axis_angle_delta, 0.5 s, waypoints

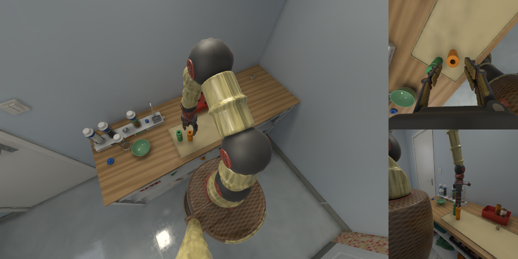R 465 -43 166, 0 0 -100, -80 -59 0, 64. Base. Camera 35 160 1055, 41 -23 -88, -48 -88 0

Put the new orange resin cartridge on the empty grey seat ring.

position: 0.1 -0.1 -6.1
base: 0.0 0.0 0.0
